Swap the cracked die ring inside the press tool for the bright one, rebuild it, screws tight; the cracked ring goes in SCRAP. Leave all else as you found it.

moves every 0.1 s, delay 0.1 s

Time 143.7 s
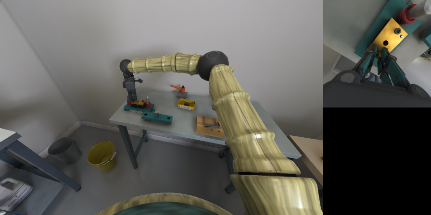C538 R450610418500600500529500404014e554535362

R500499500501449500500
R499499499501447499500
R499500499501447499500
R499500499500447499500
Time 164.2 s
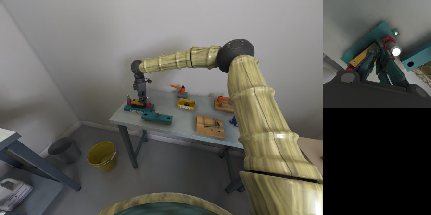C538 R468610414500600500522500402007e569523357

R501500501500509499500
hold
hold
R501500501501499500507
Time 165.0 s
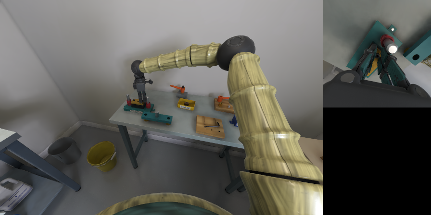C538 R468610415500600501514501401014e568522356

R499499499500475499500
R500499500500456499500
R500500500500449500500
R501500500499448500500e510521508
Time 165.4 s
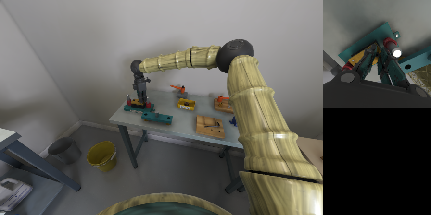C538 R468610414500600501572500430014e570526358

R500500499499447500500
R500501500500447500500
R499500500500447500500
R500500499500447500500
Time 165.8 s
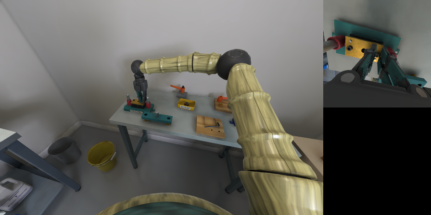C538 R468610414500600500600500493014e573534361

R500501500500449500500
R500500500500450500500
R500499500500450499500
R499500500500450500500
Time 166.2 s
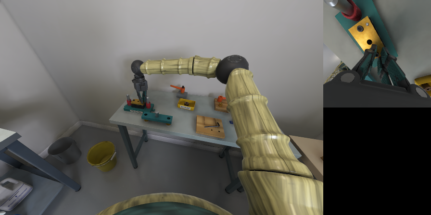C538 R468610414501600500576499566014e575539362

R501500501500450500500
R501500500500450500500
R499500499500450500500
R499500499500450499500e502513503
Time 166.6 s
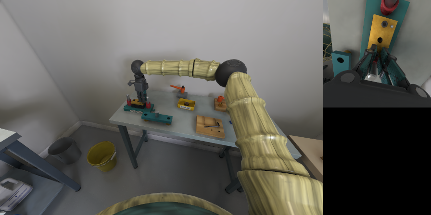C538 R468610415500600501499499600014e576543363

R500500499500450499500
R500500500500450500500
R500499500499449500500
R501500501499450500500
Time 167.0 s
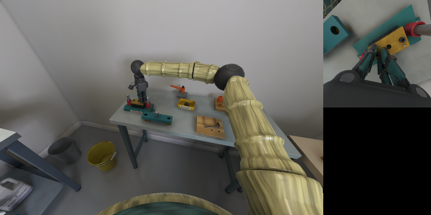C538 R468610414500600500437500578014e577548364

R500501500500450500500
R499500500500450500500
R499499499500450500500
R500500500500450500500e501510502
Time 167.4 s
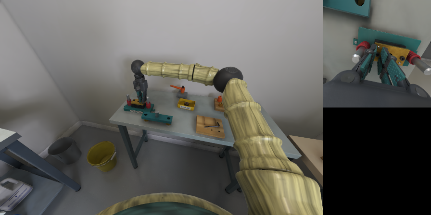C538 R468610415500600500401500513014e577551365

R500500500500450500500
R500500500500450499500
R500500499500456499500
R499500499500475500500
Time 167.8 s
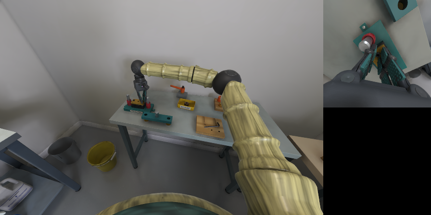C538 R468610414501600500418501443014e577554366

hold
hold
R500500500500500500494
hold
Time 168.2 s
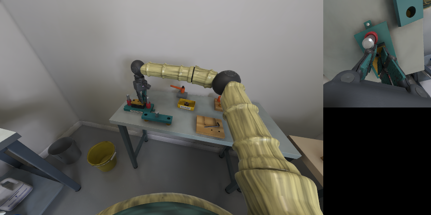C538 R468610414500600500422500438014e577555366

hold
hold
R501500500500507500500
R501500500500526500500
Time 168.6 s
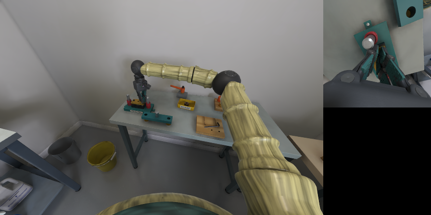C538 R468610414500600500416500445007e577555366

R501500500501543500500e501496499
R501500500501549500500
R501500500500551500500
R501500500500551500500
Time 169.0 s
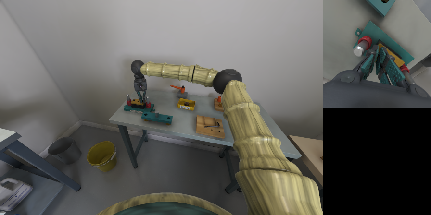C538 R468610414500600500401500516007e577552365

R500500500500551500500
R500500500500551500500
R501500500500551500500e499494499
R501500500500550500500
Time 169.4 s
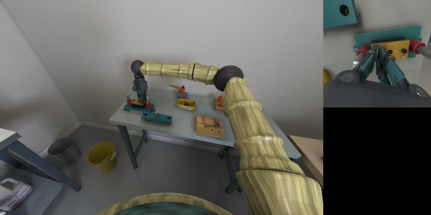C538 R468610414500600500440500580007e577548364

R501500500500550500500
R500500500500551500500
R500500500500551500500
R500500500500550500500
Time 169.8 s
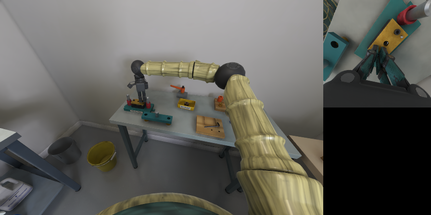C538 R468610414500600500504500600007e576544364

R501500500500550500500e499492498
R501500500500550500500
R501500500500550500500
R500500500500550499500
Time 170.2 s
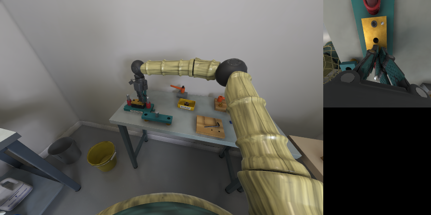C538 R468610414499600500572500570007e575540362

R500500500500550499500
R500500500501551500500
R501500500501552500500
R501500500500552500500e496489497
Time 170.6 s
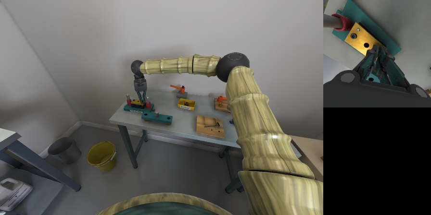C538 R468610414500600500599500489007e573534361

R501500500500552500500
R501500500500553500500
R500500500500553499500
R500500500500552499500
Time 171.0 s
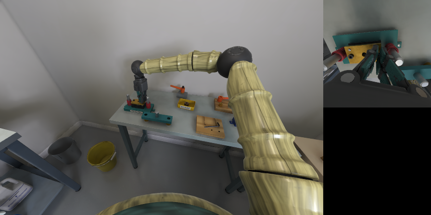C538 R468610414500600500569500428007e571528359

R500500500500553500500
R501500500500544500500
R501500500500524499500
hold
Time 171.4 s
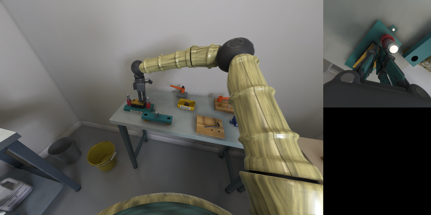C538 R468610414500600500515500401007e568523357

hold
R501500500500499500507
hold
hold
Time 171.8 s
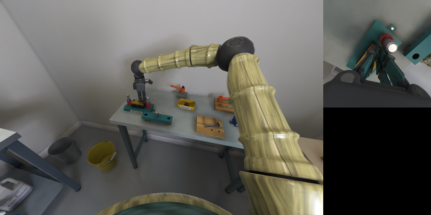C538 R468610414500600500514500401014e568522356

hold
R499499500501498500500
R499499500500482500500e504508503
R500499500500461500500
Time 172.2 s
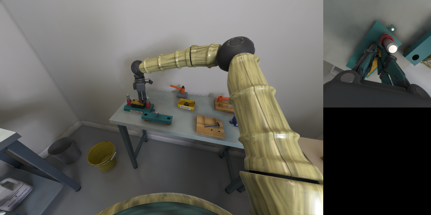C538 R468610415500600500533500406014e569524357

R500500500500450499500
R501499500500447499500
R500500499500447500500
R500500500500447500500
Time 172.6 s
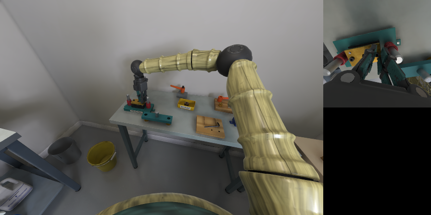C538 R468610414500600501591500458014e572530359

R500500500499447500500
R499500500499448500500e505516505
R499500500500448500500
R500500500500449500500
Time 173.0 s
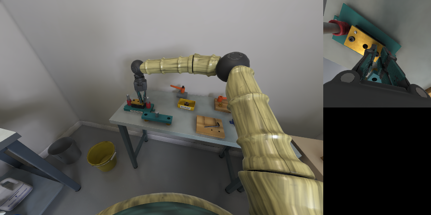C538 R468610414500600500596500527014e574537361

R500500500500450500500
R499500499500450500500
R501500500500450500500
R500500500500450500500e503514504
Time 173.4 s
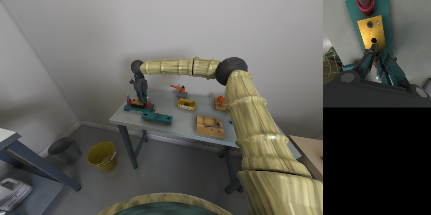C538 R468610414500600500551500586014e575541363

R500500500500450500500
R499500500500449499500
R499500499500449499500
R499499500500450500500
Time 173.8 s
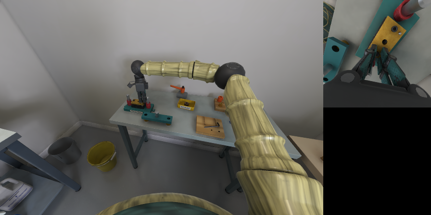C538 R468610414501600500476500597014e576546364

R500500500500450500500
R500500500500450500500
R500500500500450500500e501510502
R500500500500450499500
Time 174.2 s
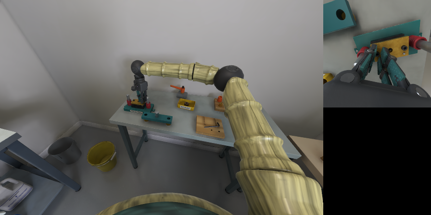C538 R468610415500600501416500554014e577550365

R500500499500450499500
R500501499500450500500
R500501500500450500500e501510502
R500500501500450500500
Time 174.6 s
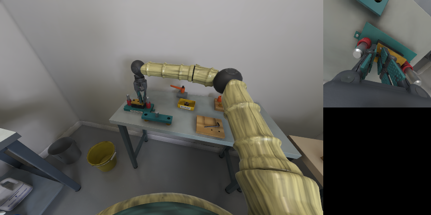C538 R468610414500600501402500480014e577553365

R500500500500452499500
R500500499500469499500
R500500500500489500500
hold
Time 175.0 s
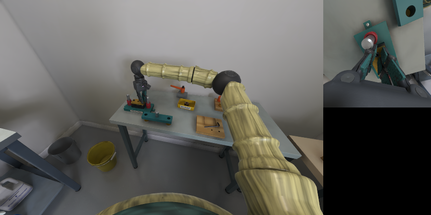C538 R468610415500600501422501438014e577555366

R500500500500500500494
hold
hold
hold
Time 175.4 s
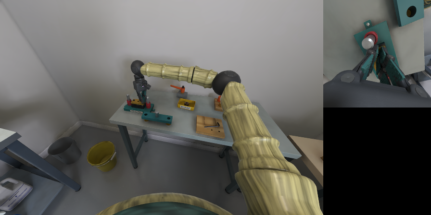C538 R468610414500600500422501438007e577555366

R501500500500503500500
R501500500500519500500
R501500500500539500500
R501500500500549500500e501496499
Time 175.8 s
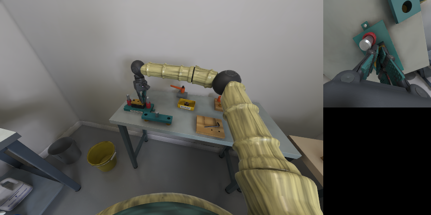C538 R468610414500600500407500463007e577554365

R501500500500551500500
R500500500500551500500
R500500500500551500500
R500500500500551500500
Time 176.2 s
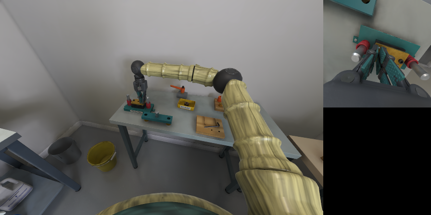C538 R468610414500600500412500547007e577551365

R501500500500550500500e499494499
R501500500500550500500
R501500500500551500500
R500500500500551500500
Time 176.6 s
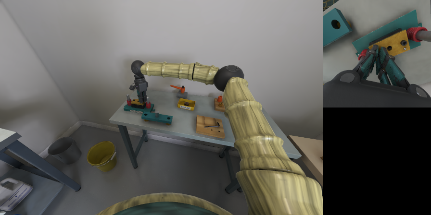C538 R468610414500600500469500595007e577548364

R500500500500550500500
R500500500500550500500
R500500500500550499500e498492498
R500500500500551499500
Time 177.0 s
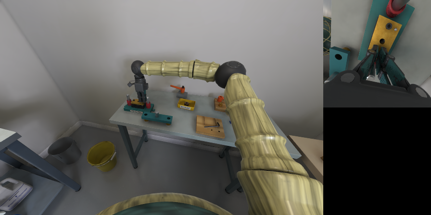C538 R468610414500600500535500594007e576544363

R500500500500550500500
R500500500501550500500
R500500500501550500500
R500500500500551500500
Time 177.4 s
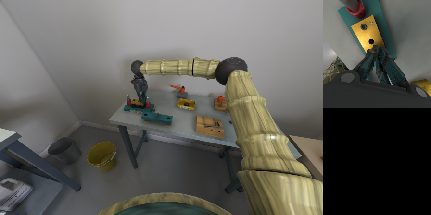C538 R468611414500600500590500543007e574539362

R501500500500551500500
R501500500500552500500e496489497
R500500500500553500500
R500500500500553500500
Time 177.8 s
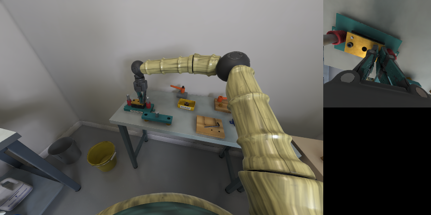C538 R468610414499600500590501457007e573533360

R500500500500553499500
R500500500500552499500
R501500500500552500500
R501500500501549500500e494487495
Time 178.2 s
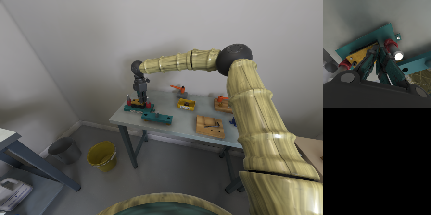C538 R468611414499600500532500405007e570526358

R501500500500531499500
R501500500500511499500
hold
hold
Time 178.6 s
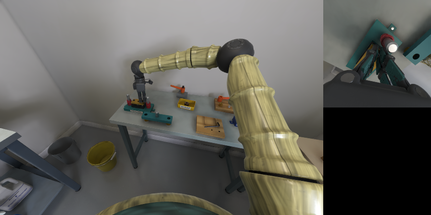C538 R468610414500600500514500401007e569524357

R500500500500499500507
hold
hold
hold
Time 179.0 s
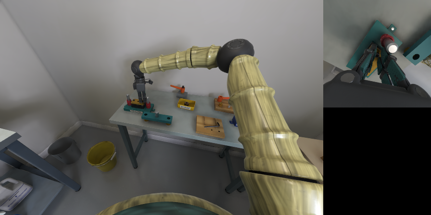C538 R468610415500600500514500401014e569524357

R500500499500496499500
R500499499500478500500
R500499500500459500500
R500499501499450500500
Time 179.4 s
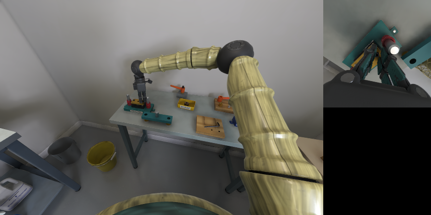C538 R468610414500600500545500411014e570527358

R501499501499448500500
R500500500499449501500
R500500500500449501500
R500500500500449500500
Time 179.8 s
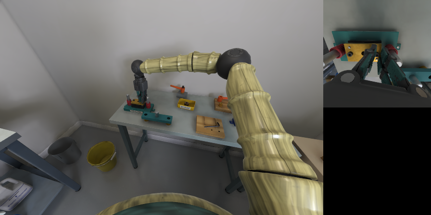C538 R468610415500600499595500469014e573533360

R500500499499449500500
R499500500499448501500
R500500500500448501500e505517505
R500500500500449501500
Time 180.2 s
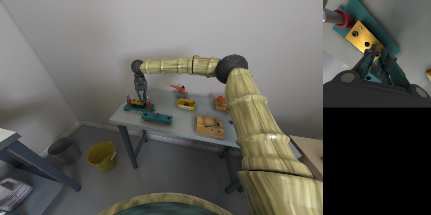C538 R468610414500600498584501554013e575540362

R500500500499449501500
R501500501499449501500
R500500500500449502500
R499500500500449502500
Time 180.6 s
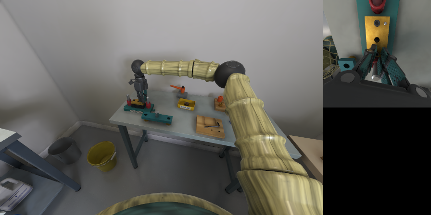C538 R468610415499600497522503598014e576545364

R499500500500449501500
R500500500500449501500
R500500499499448502500e502514503
R500500500499449502500
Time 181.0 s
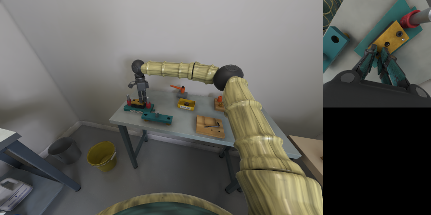C538 R468610414499600496454503589014e576550365

R501501501500449502500
R500502500500448502500
R499500499500449502500
R499500500500449502500
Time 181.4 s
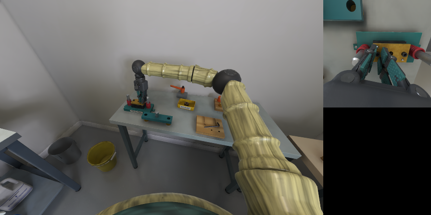C538 R468610415499600496402500522014e576554366

R500501500500452502500
R500500500500471502500
R500500499500490501500
hold
